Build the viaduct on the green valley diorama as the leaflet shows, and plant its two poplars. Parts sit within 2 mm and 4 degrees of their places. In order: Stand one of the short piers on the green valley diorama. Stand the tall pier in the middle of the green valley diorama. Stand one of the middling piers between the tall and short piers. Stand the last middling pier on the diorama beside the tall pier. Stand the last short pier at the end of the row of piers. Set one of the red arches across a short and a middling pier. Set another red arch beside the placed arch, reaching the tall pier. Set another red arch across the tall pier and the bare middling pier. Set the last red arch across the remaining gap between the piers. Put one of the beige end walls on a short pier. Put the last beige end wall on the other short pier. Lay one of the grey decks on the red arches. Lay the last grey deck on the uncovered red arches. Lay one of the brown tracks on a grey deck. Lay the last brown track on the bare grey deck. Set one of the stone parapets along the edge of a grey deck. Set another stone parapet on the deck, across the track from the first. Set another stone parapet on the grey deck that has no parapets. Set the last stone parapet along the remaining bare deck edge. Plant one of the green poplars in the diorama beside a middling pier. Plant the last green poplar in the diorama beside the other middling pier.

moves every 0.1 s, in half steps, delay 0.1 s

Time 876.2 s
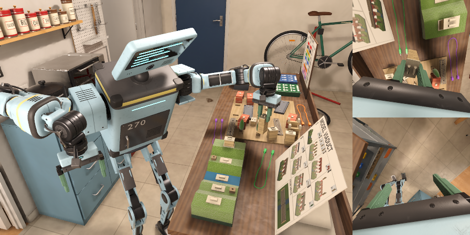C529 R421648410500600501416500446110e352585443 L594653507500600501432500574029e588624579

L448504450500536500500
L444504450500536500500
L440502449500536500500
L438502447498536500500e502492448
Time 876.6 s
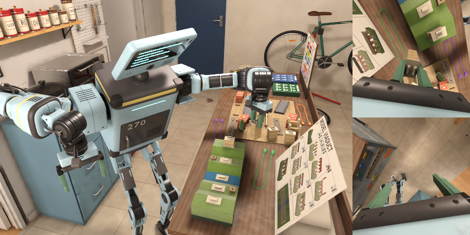C529 R421648410500600501416500446110e352585443 L582654496500600501455499589029e589625568

L434504445498536500500e498478444
L432502445500536500500e495482438
L434502445500536500500e493492434
L434506445500536500500e491496434
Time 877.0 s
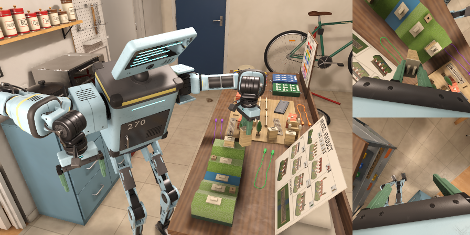C529 R421648410500600501416500446110e352585443 L567655484500600501481500598029e588622555

L432502445498536500500e487478438
L434504449500536500500e483478436
L440504451500538500500e481490436
L450508458500538502500e484498448
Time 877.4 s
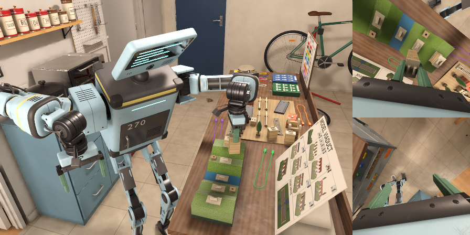C529 R421648410500600501416500446110e352585443 L553656473501600500508500600029e584619541

L458508464498536502500
L458514466498530500500
L456524464500524500500
L458542464500516500500
